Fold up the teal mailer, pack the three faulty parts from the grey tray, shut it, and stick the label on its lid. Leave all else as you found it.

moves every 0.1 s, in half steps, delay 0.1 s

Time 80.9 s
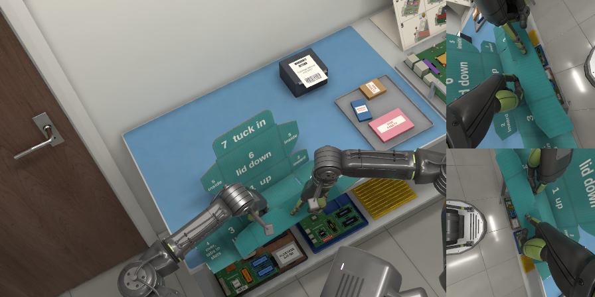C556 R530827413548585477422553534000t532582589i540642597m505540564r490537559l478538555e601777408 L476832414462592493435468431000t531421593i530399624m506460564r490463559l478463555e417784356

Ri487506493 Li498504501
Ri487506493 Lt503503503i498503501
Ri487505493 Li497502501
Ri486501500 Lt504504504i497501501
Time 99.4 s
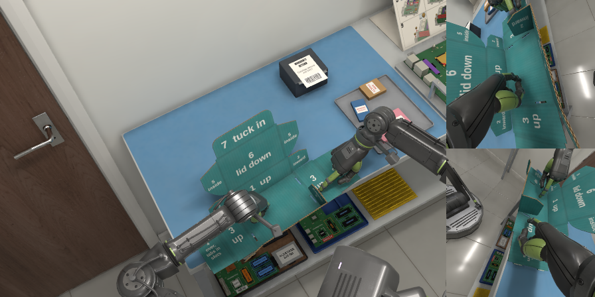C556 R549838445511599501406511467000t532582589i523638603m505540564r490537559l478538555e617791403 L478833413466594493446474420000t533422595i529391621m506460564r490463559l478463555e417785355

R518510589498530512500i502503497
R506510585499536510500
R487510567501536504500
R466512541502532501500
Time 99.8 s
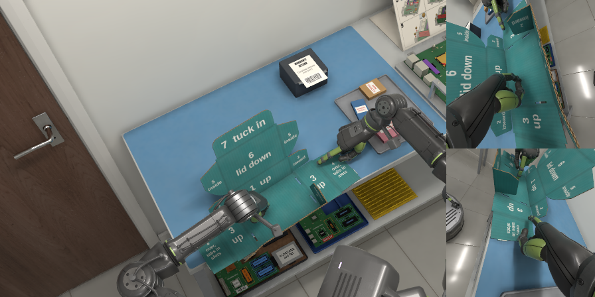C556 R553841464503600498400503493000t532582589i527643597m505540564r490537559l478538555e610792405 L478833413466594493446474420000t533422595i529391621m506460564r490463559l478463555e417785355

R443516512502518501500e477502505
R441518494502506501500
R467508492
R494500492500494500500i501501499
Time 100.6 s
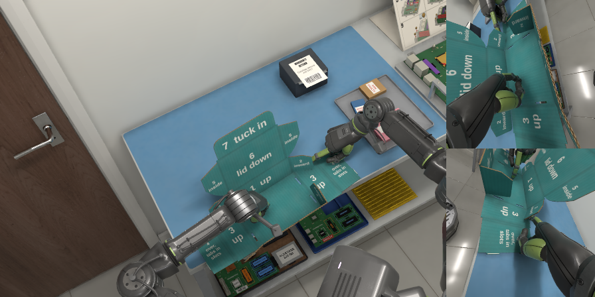C556 R545841462504600499401504490000t532582589i527644596m505540564r490537559l478538555e606793406 L478833413466594493446474420000t533422595i529391621m506460564r490463559l478463555e417785355

R468482446501492492500i502501499 Li502491497
R458488451500504489500i501501500e506482500
R448492461500514489500i501500501 Li502490497
R442498473501520492500i499499502
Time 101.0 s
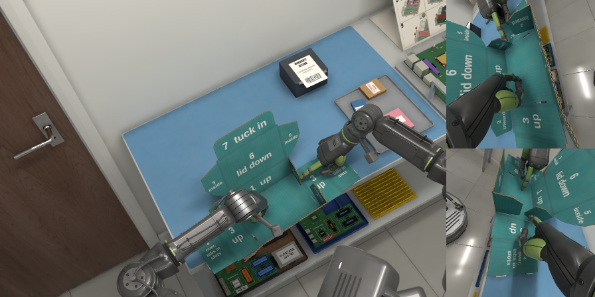C556 R538837450512599500401512488000t532582589i528644596m505540564r490537559l478538555e610790405 L478833413466594493446474420000t533422595i529391622m506460564r490463559l478463555e417785355

R436508488500524494500i499499501 Li502490495
R446510502499522496500i498502497 Li502489495
R470508506501512498500i498505493
R502502505499500502500
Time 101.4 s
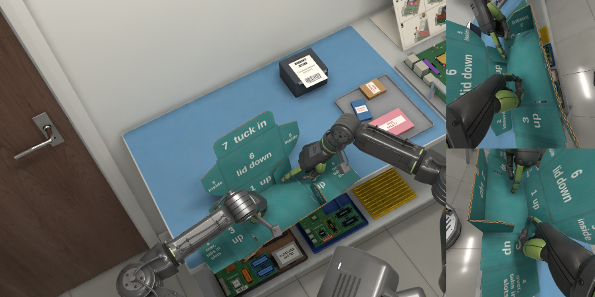C556 R527838447516599498401516502000t532582589i527643598m505540564r490537559l478538555e603788407 L477833413466594493446474420000t533422595i529390622m506460564r490463559l478463555e417785355

R534498501500492506500i499504493 Li502494497
R554496502499486508500i500501498
R557498512499486508500i501496504 Li502498498
R553502525499488508500i501493509 Li502499499
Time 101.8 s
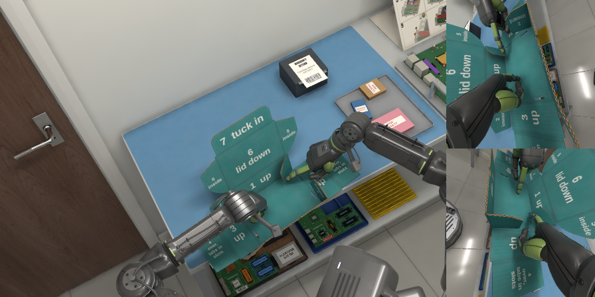C556 R532838448513599499401513498000t532582589i526648590m505540564r490537559l478538555e608790406 L477833413466594493446474420000t533422595i528384620m506460564r490463559l478463555e416785355

R545508535499490508500i501496506 Li503498498
R535508544499494508500i500499502
R514502556499502508500i500501499 Li504499498
R490496558498508506500e451490512 Li504501499
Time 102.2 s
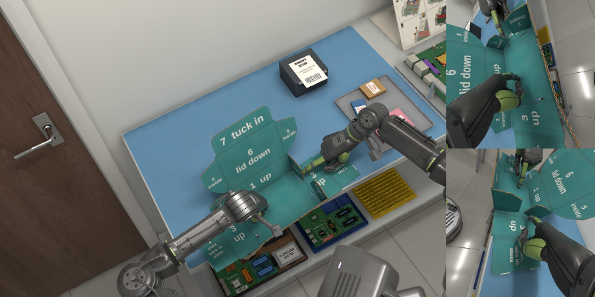C556 R542839456505600499401505491000t532582589i527643598m505540564r490537559l478538555e611792405 L478833413466594493446474420000t533422595i528384619m506460564r490463559l478463555e417785355

R466490548501514504500e449484514 Li503503501
R450490527501516503500 Li503505502
R439492500500504500500 Li503506502
R447494483500490500500 Li503506502
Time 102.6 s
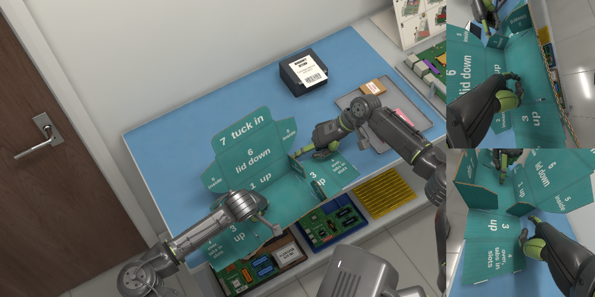C556 R533838464502600498400502500000t532582589i527643597m505540564r490537559l478538555e600790408 L478833414466594493446475420000t533422595i529385618m506460564r490463559l478463555e417785355

R476496477502480501500 Li502507503
R500498477502478501500i503502498 Li503504503
R507498487500488500500i505503497 Li502505503
R502498494500498500500i508502498
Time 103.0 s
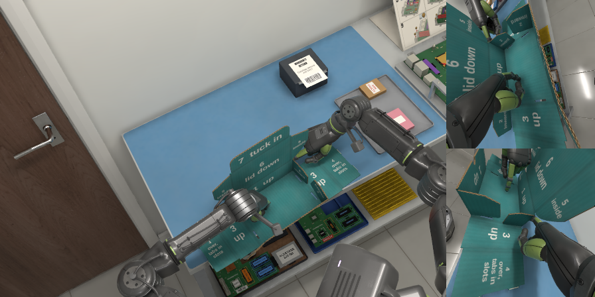C556 R529837461502600499401502489000t532582589i523643597m505540564r490537559l478538555e596790408 L478833414466594493446475420000t533422595i529387619m506460564r490463559l478463555e417785356

R496498499500510500500i512501498 Li502504502
R508500507500518500500i514499500
R548504519502518501500i511498500 Li502505502
R581504511503510499500i502500499 Li502507503
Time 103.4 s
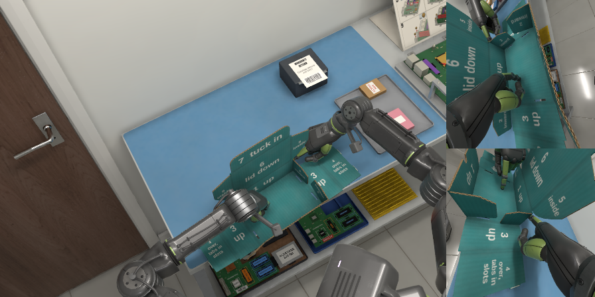C556 R530837462502600498400502498000t532582589i536645595m505540564r490537559l478538555e597790408 L478833414466594493446475419000t533422595i530386620m506460564r490463559l478463555e417785355

R584500472501496498500i493499501e585500481 Li501508503
R571496432499486496500i490500501e597496473 Li501509504
R562494414499484496500e595498466 Li501509503
R557494410499488496500i496500501e588498461 Li501509503
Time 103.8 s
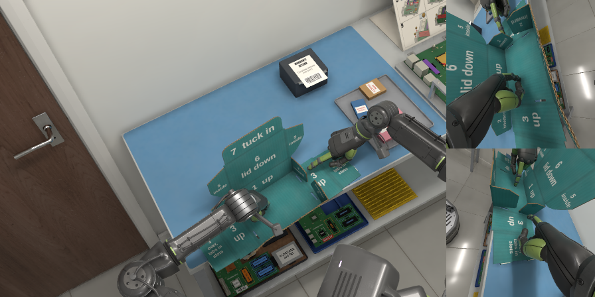C556 R548837454505600499400504494000t532582589i529643596m505540564r490537559l478538555e615791404 L478833414466594493446475419000t533422595i529387620m506460564r490463559l478463555e417785355

R550492407499494496500e584496455
R543492403499498496500e579494451 Li501510504
R539490401499500496500e574490447 Li501511504
R534492416
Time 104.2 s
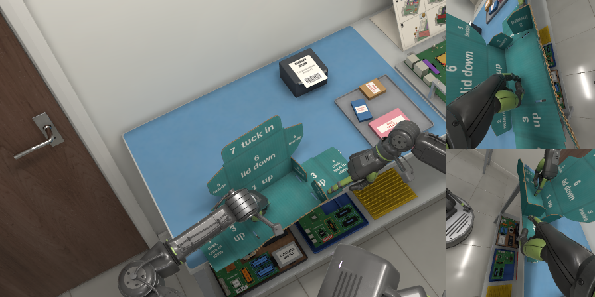C556 R559836433508600500401508490000t532582589i527643597m505540564r490537559l478538555e634790393 L478833414466594493446475419000t533422595i529388621m506460564r490463559l478463555e417785356

R518494455499500497500 Li502510503
hold
Li502511504
R496500501 Li501512504
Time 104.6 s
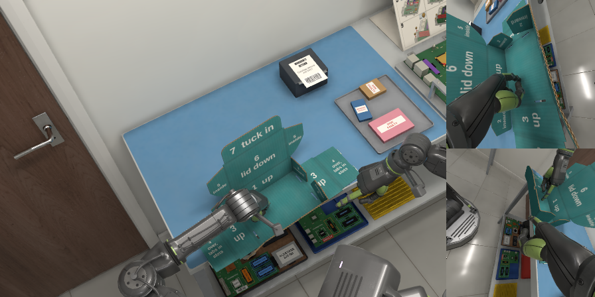C556 R563835425509600500401509490000t532582589i527643597m505540564r490537559l478538555e642789387 L478833414466594493446475419000t533422595i529388620m506460564r490463559l478463555e417785356

R485498488498504499500 Li501513504
R454494461500514500500 Li501512504
R438492453500520500500
R452494479 Li501512503
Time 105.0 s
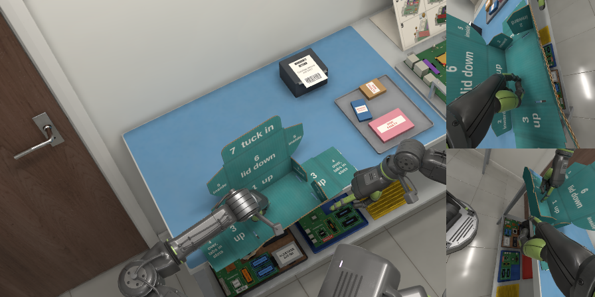C556 R556835420509600499400509497000t532582589i527643597m505540564r490537559l478538555e641789388 L478833414466594493446475419000t533422595i529389621m506460564r490463559l478463555e417785356

R471498509500504500500
R480500521
R487500519 Li501515504
R492498510
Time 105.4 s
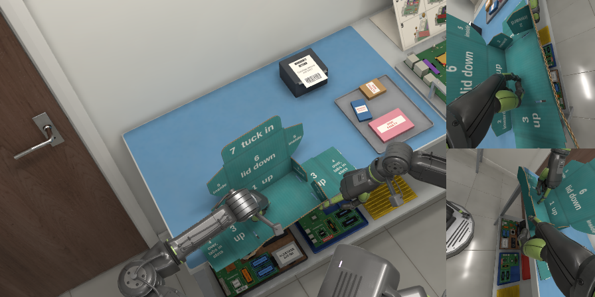C556 R550834421509600498400509501000t532582589i527643597m505540564r490537559l478538555e637789391 L478833414466594493446475419000t533422595i529388620m506460564r490463559l478463555e417785356

R498498499
R506498489i499500499 Li501515505
R512498483
R513498481
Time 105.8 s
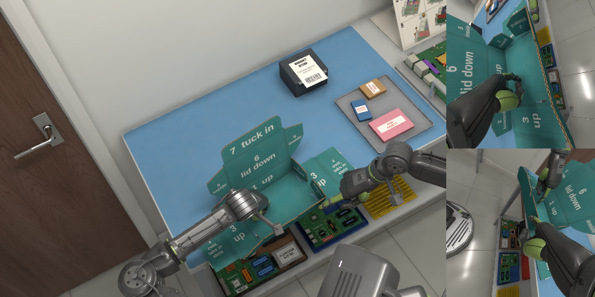C556 R551834421509600498400509501000t532582589i527643597m505540564r490537559l478538555e637789391 L478833414466594493446475419000t533422595i529389620m506460564r490463559l478463555e417785356

R521502488501504503500
R544510503502514507500 Li501516504
R561518513502520513500i500500501
R566520517503524516500e556496437
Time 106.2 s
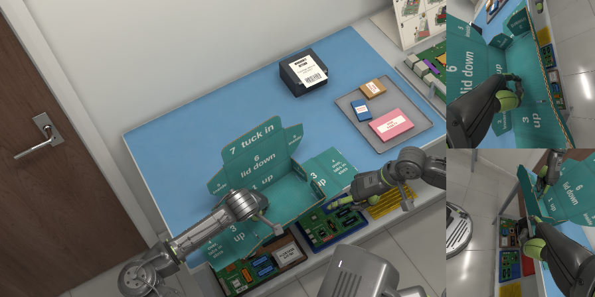C556 R558836420505600499400505508000t532582589i526643596m505540564r490537559l478538555e643789386 L478833414467594493446475419000t533422595i529389621m506460564r490463559l478463555e417785356

R564522518504524514500 Li501516505
R562520517504524514500
R550516515502520511500 Li501516505
R526508509
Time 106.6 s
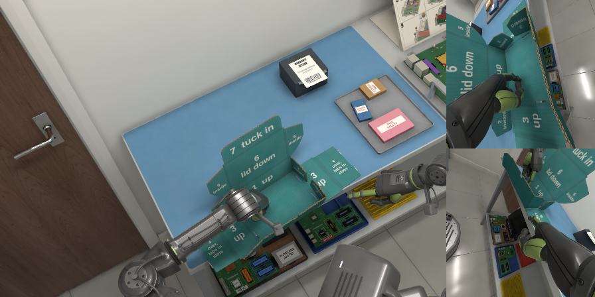C556 R571840423495600501403495524000t532582589i526643597m505540564r490537559l478538555e654789372 L479833414466594493446475419000t533422595i529389621m506460564r490463559l478463555e417785356

R506502502 Li501516504
R496498499500502500500
R496498499
Li501517504
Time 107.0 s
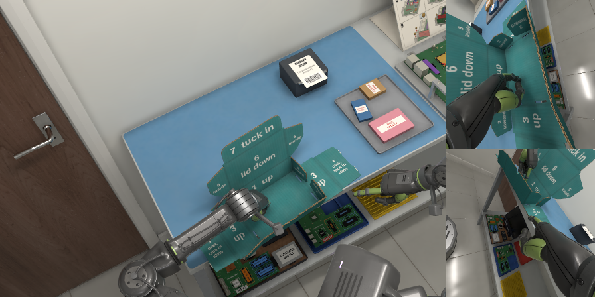C556 R574842424492600501404492528000t532582589i526643597m505540564r490537559l478538555e656788369 L478833414466594493446475419000t533422595i529389621m506460564r490463559l478463555e417785356

hold
hold
R497498497
Li501517504
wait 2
R491486533497490490500 Li501518505
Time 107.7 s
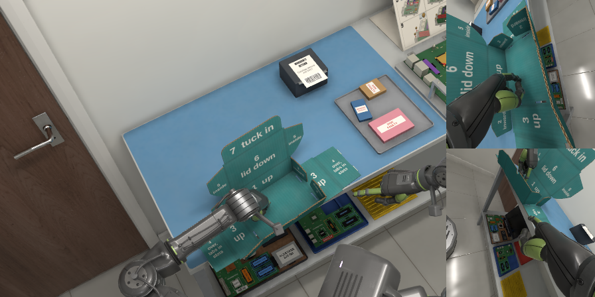C556 R574842424492600501405492529000t532582589i526643597m505540564r490537559l478538555e656788369 L479833415466594493446475419000t533422595i529390621m506460564r490463559l478463555e417785356

R481476567497480480500
R473472582496478475500
R474474580496478475500e420490588
R475472578495478477500e414482582 Li500516504
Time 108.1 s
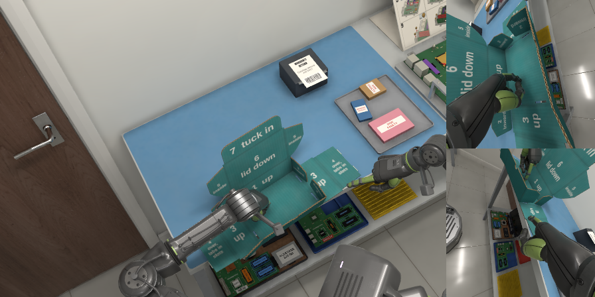C556 R572839433501600499402502519000t532582589i526643597m505540564r490537559l478538555e646790382 L479833414466594493447475419000t533422595i529391622m506460564r490463559l478463555e417785356

R472474573496480475500e408476574
R459482545497488471500e413476561
R448488516500494470500
R447502500502498471500 Li500515504
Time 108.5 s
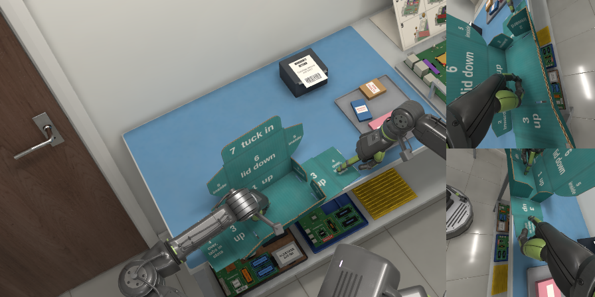C556 R566833450523597497403523503000t532582589i526643597m505540564r490537559l478538555e627785399 L479833415467594493446475419000t533422595i529391622m506460564r490463559l478463555e417785356

R455512497502500475500
R472520496501500485500 Li500515504
R490522499
R499524497i501500500 Li499515504
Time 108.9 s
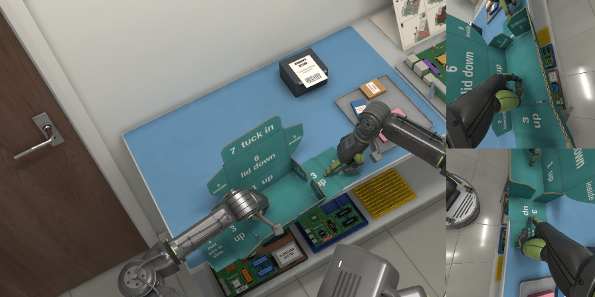C556 R557835450539592498408539502000t532582589i526643597m505540564r490537559l478538555e615783404 L478833414467594493446475419000t533422595i529391622m506460564r490463559l478463555e417785356

R501530496
R499528497i500498501
R497524497i499496504 Li501515504
R499522491i499494506
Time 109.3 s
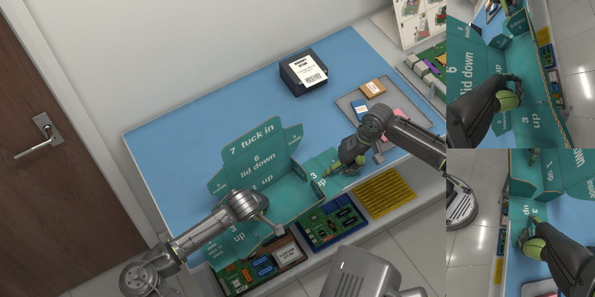C556 R558837451535594498406535502000t532582589i527645594m505540564r490537559l478538555e617785403 L479833414466594493446475419000t533422595i527391622m506460564r490463559l478463555e417785356

R505520485i499493508
R509518480498500487500i500494508 Li502515504
R512518479i504495507
R512518479i510494507
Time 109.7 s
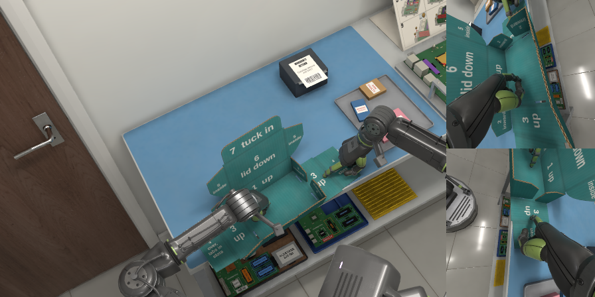C556 R558837449534594498406534503000t532582589i522646593m505540564r490537559l478538555e619786402 L479833414466594493446475419000t533422595i529390622m506460564r490463559l478463555e417785356

R510514478i513492510 Li501514504
R507504481i512490512
R504492489i512487514
R502484494i512487513 Li500514503
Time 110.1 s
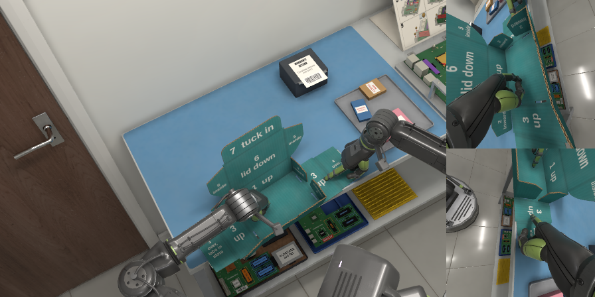C556 R560837446535594498407535504000t532582589i526648592m505540564r490537559l478538555e622785401 L478833414467594493446475419000t533422595i529391622m506460564r490463559l478463555e417785356

R504480495498496493500i508488511
R518484474500494506500i500492507
R532488452502492520500i491501499e571502461
R538492439500490525500i491508493 Li499514504
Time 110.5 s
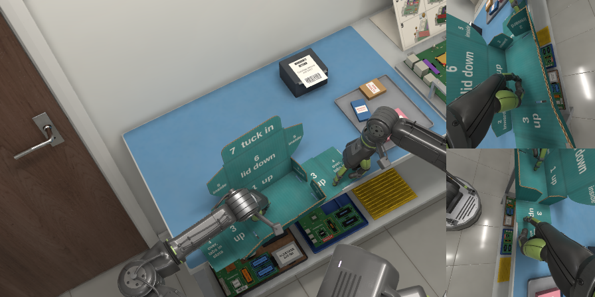C556 R561834444535594498406535501000t532582589i536634606m505540564r490537559l478538555e624784400 L478833415467594493446475419000t533422595i530391621m506460564r490463559l478463555e417785356

R533494435499488527500i494509492
R516504431497486527500i498506494
R501512430498486525500
R495510454497492514500
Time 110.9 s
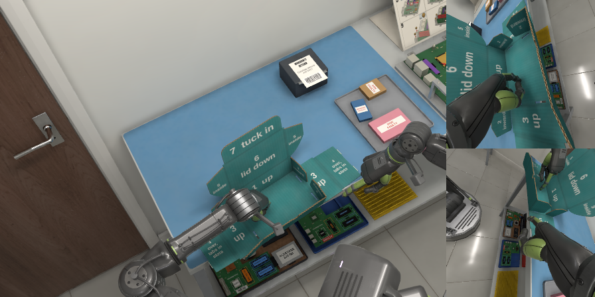C556 R568833432518598500402518494000t532582589i527642599m505540564r490537559l478538555e641787388 L479833414466594493446475419000t533422595i528391621m506460564r490463559l478463555e417785356

hold
R496500499 Li501514504
R498500499500500500500
R498500499
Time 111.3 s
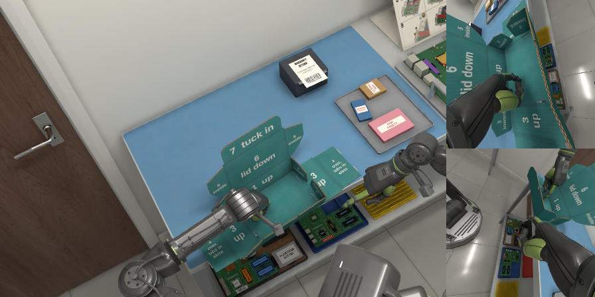C556 R567835424509600499401509489000t532582589i527643597m505540564r490537559l478538555e644788385 L479833414466594493446475420000t533422595i528390621m506460564r490463559l478463555e417785356

hold
hold
hold
R480502540499500502500
R463506582499500504500e444506550
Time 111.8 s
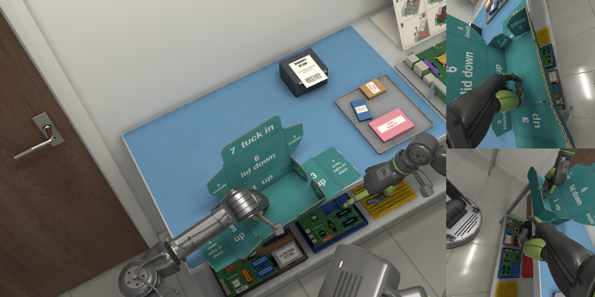C556 R567835424509600499401509489000t532582589i527643597m505540564r490537559l478538555e645788384 L479833414466594493446475419000t533422595i529391621m506460564r490463559l478463555e417785356

R453508596499500504500e429506558 Li501514505
R452508595501500504500e421510555
R445508591e414510550
R440510585501500503500e404504549 Li501512504
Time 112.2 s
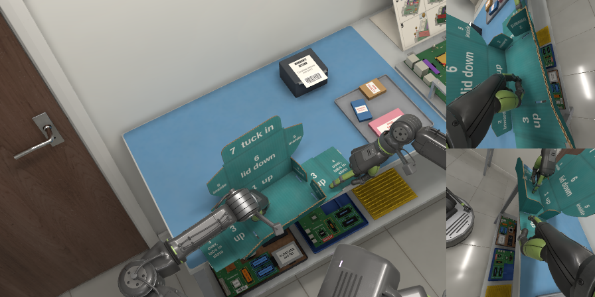C556 R558837443506600498401505489000t532582589i527643597m505540564r490537559l478538555e630790396 L478833414466594493446475419000t533422595i529391622m506460564r490463559l478463555e417785356

R437510584e393498545
R438510580502502501500 L491520490i501511503
R443508559501516503500 L491502490i501512503
R448504533503528503500 L491484490
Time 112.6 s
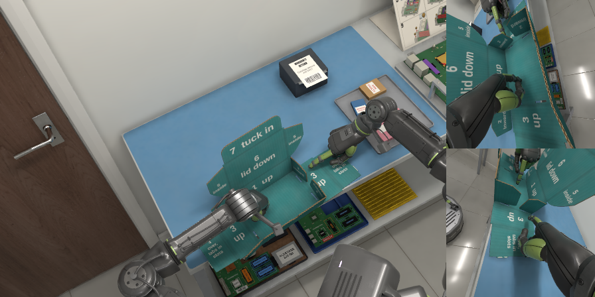C556 R545840462504600498401504490000t532582589i527643597m505540564r490537559l478538555e606791406 L478833414466594493446475419000t533422595i529391622m506460564r490463559l478463555e417785356

R440502502 L496484492i500508502
R431500480502502501500 L501488496i499500499
R457498478502494501500 Li499493498
R490498486501492503500 Li499491497
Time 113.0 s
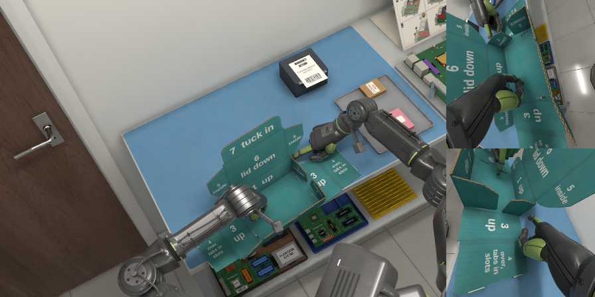C556 R531841464503600498400503501000t532582589i527643597m505540564r490537559l478538555e598792408 L477831413463592489447470421000t533422595i530401625m506460564r490463559l478463555e418783357

R508498490499490502500 L503498497i500491497
R510498489500490500500 L505498493500500500500i500495498
R508498488500490500500 L505498493
R508498488500490500500 L502498494
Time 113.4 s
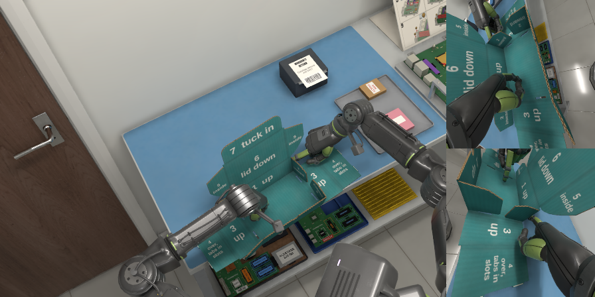C556 R531841462502600498400502494000t532582589i527643597m505540564r490537559l478538555e598792408 L477830413463592489447469421000t533422595i529391622m506460564r490463559l478463555e418783357

R508498490500490500500i501501500 L504498495
R508498490500490500500 L505498493
hold
R503498497500498500500i500499500
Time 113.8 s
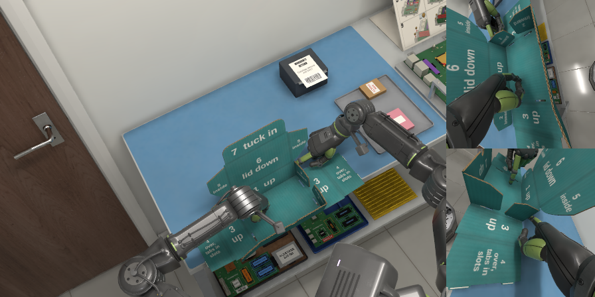C556 R532841460502600498401502487000t532582589i527644596m505540564r490537559l478538555e599792407 L478830412463592489447469421000t533422595i529391621m506460564r490463559l478463555e418783357

hold
hold
hold
hold
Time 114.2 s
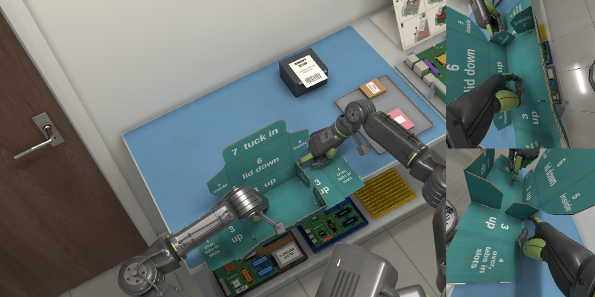C556 R532841460502600498401502486000t532582589i527643597m505540564r490537559l478538555e599792407 L478830412463592489447469421000t533422595i529391621m506460564r490463559l478463555e418783357

R501498496 L501498496
R504498495 L502496494
hold
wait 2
R501490498502502501500 L499498508500508500500
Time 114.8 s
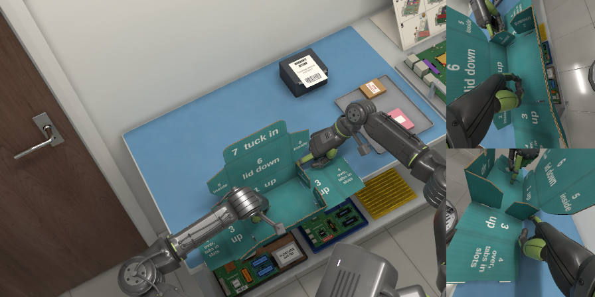C556 R533841460502600498401502486000t532582589i527643596m505540564r490537559l478538555e600792407 L478830411463592489447469421000t533422595i529391621m506460564r490463559l478463555e418783357

R499482497501506503500e511488500 L497502514500516500500e503496499
R499478497501508503500 L497510509500512500500
R499480497501508503500 L499516502
R499480497501508503500 L501518498
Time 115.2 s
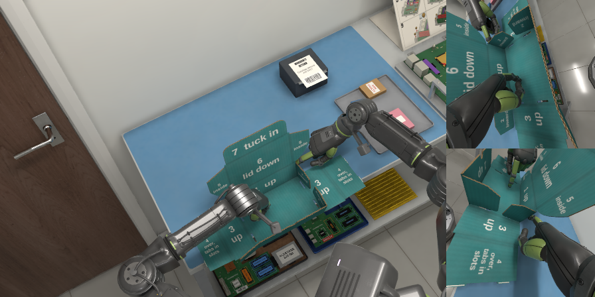C556 R532838459501600499401501489000t532582589i527643596m505540564r490537559l478538555e602791407 L478831414462592491442469425000t533422595i529391621m506460564r490463559l478463555e418783357

R499482496501508503500 L501522498
R504488489 L499522497
R504492482i500501500
R500494487i500501500 Li501495499
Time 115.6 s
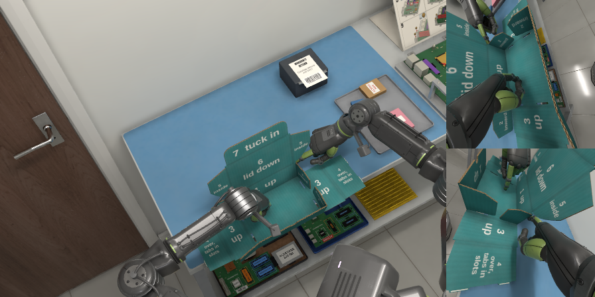C556 R533836458500600500400500495000t532582589i527642598m505540564r490537559l478538555e605790407 L478833414464593494440473424000t533422595i528394622m506460564r490463559l478463555e417784356

Ri501502499 L496518494494500506500i502494498
R496500505500500500500i501503497 Li502493498
R495500513i502503495
R497500516i502504494 L499518497i502493498
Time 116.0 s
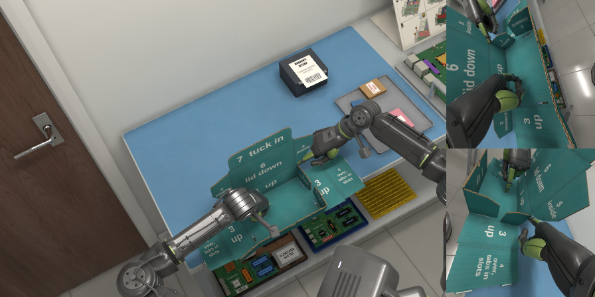C556 R533835457500600500400500495000t532582589i527644597m505540564r490537559l478538555e606790406 L478833414465594495440473425000t533422595i528393622m506460564r490463559l478463555e417784355

R502498518i501504493
R538498520499506502500i500502496 Li503493497
R578500515500510500500i499500499
R585504475i498497504e588502474
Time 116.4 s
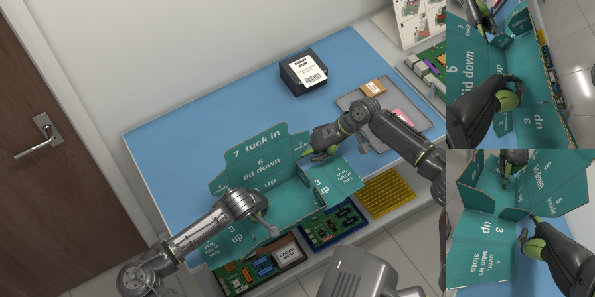C556 R535835461500600500400500496000t532582589i528646592m505540564r490537559l478538555e605790407 L478833414465594495440474425000t533422595i528393623m506460564r490463559l478463555e417784355

R568502428501500498500i499498504e604498463 Li503492497
R558500406499498496500i500498503 Li503491496
R553498402500498494500 Li503490496
R545496401 Li503490496
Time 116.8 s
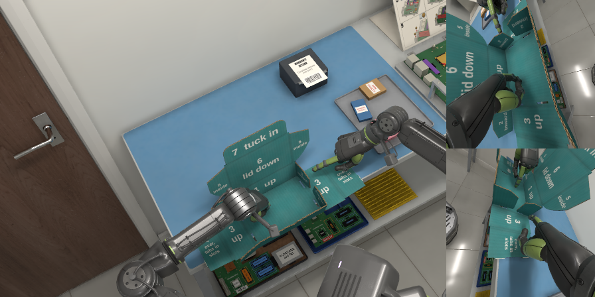C556 R551836449502600500400502498000t532582589i527644596m505540564r490537559l478538555e626790399 L478833414465594495440473424000t533422595i528393622m506460564r490463559l478463555e417784355

R538496397498500495500
R536494398498500495500 Li503490496
R527494399499502497500e554484449
R484494414499512497500e531484473 Li504490495
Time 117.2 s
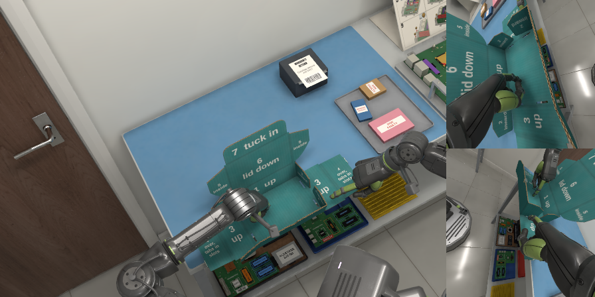C556 R560835426506600501400506498000t532582589i527643596m505540564r490537559l478538555e642789387 L478833414465594495440473424000t533422595i528392622m506460564r490463559l478463555e417784355

R443492433498520499500 Li504489495
R446494473498514499500
R469498508 Li505490496
R482500526
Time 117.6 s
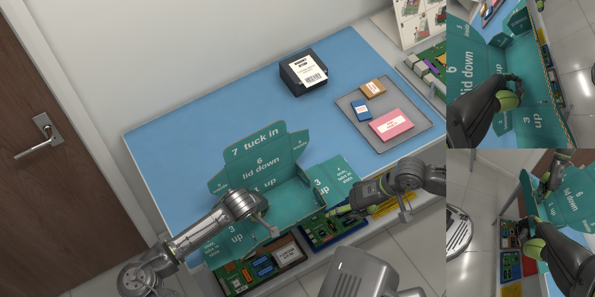C556 R554833412507600500401507507000t532582589i527643596m505540564r490537559l478538555e644787385 L478833414465593495440473424000t533422595i528391621m506460564r490463559l478463555e417784355

R487500525 L503518499i504490496
R493500514
Ri499500501
R506500496i498498503 Li505488494
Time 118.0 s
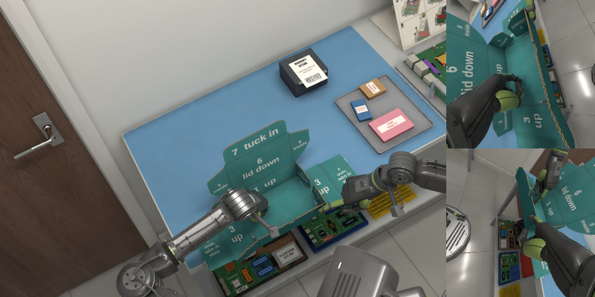C556 R550833416507600500401507508000t532582589i527643597m505540564r490537559l478538555e640787389 L478833414465593495440473424000t533422595i528391622m506460564r490463559l478463555e417784355

R513500488i497497504
R516500484i499500501 Li505488494
R518502485499502502500i501502498 Li505489494
R537510498500510506500
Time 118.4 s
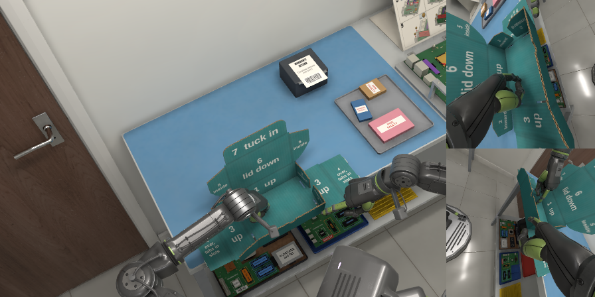C556 R552833413507600500401507508000t532582589i525641600m505540564r490537559l478538555e643787387 L477833414465593495440473424000t533422595i529390621m506460564r490463559l478463555e416784355

R558520510502520511500
R571524514503524516500 Li504490496
R569524514503524516500 Li504491496
R566524517504524514500
